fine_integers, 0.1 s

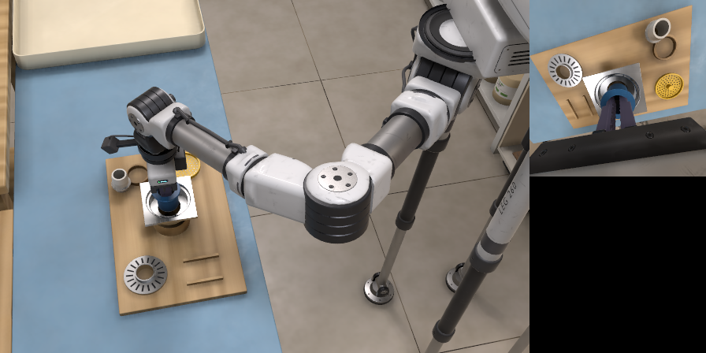R 734 -15 113, -1 0 -100, 0 -100 0, 9. Base. Camera 705 743 1156, -12 -59 -80, -98 18 2
73425,-1516,11347,-31414,1,131,909,0,0,0

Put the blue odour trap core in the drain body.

73422,-1515,9347,-31420,3,87,1100,3,0,0
